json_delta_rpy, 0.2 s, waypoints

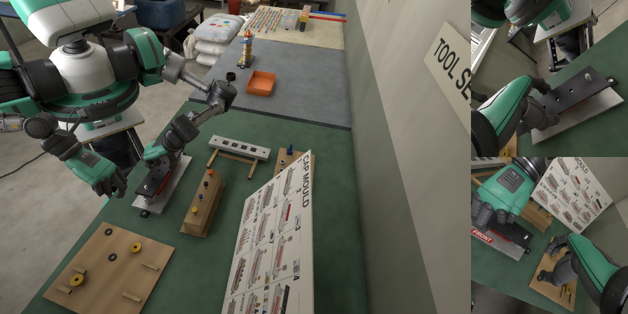R 427 -89 140, 1 -3 -100, 80 61 -1, 39, tips 15 20 124, 24 73 125, 6 73 125, -10 40 66, -22 39 60. L 368 79 75, 1 -2 -100, 79 62 0, 50, tips 15 -16 124, 24 -81 125, 7 -81 125, -10 -43 56, -22 -42 51. Base. Camera 968 -104 702, -56 46 -70, 60 80 4

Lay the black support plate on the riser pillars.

{"right": {"position": {"x": -0.6, "y": 0.2, "z": 0.5}, "grip": 0.41, "thumb": {"thumb_x": 0.1, "thumb_y": -0.2, "thumb_z": 0.0}, "middle": {"middle_x": 0.0, "middle_y": 0.4, "middle_z": 0.0}, "ring": {"ring_x": -0.1, "ring_y": 0.0, "ring_z": -0.6}, "little": {"little_x": 0.6, "little_y": 0.1, "little_z": -0.6}}, "left": {"position": {"x": -0.9, "y": 0.0, "z": -11.6}, "rotation": {"roll": 0.0, "pitch": 0.0, "yaw": 0.1}, "grip": 0.37, "thumb": {"thumb_x": 4.0, "thumb_y": -37.6, "thumb_z": -12.1}, "index": {"index_x": -2.3, "index_y": 18.4, "index_z": -3.1}, "middle": {"middle_x": -0.7, "middle_y": 18.9, "middle_z": -5.8}, "ring": {"ring_x": -0.3, "ring_y": 0.5, "ring_z": -0.1}, "little": {"little_x": 0.7, "little_y": 0.8, "little_z": 0.4}}, "base": {"forward": 0.0, "left": -0.1, "turn_left": 0.0}}
